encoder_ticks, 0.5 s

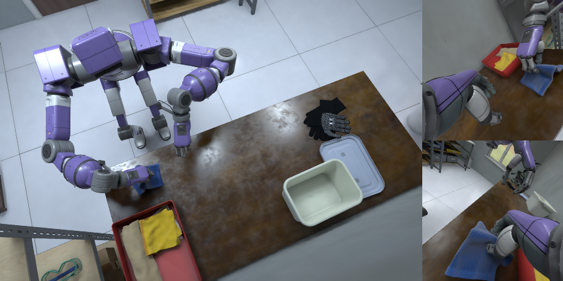R joints 105 22 -53 79 91 -85 -45, 564 -7 60, 0 2 -100, -8 100 2, 7, tips 16 37 123, 23 60 125, 6 59 124, -10 43 56. L joints 120 65 -66 127 67 -76 48, 519 185 143, 10 -3 -99, -96 25 -11, 44, tips 15 -17 124, 24 -76 125, 7 -76 125, -10 -40 66. Torso joints 263. Base. Camera 907 181 1200, -33 11 -94, 33 95 0
3238,2301,1445,2951,3086,1076,1537,7,16,37,123,23,60,125,6,59,124,-10,43,56,3408,2788,1295,3497,2810,1182,2591,44,15,-17,124,24,-76,125,7,-76,125,-10,-40,66,263,0,0,2048

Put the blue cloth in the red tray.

3274,2296,1460,2955,3095,1052,1580,0,17,47,120,22,54,123,5,54,122,-10,43,56,3408,2788,1295,3497,2810,1182,2591,44,15,-18,124,24,-76,125,7,-76,125,-10,-40,66,263,0,0,2048
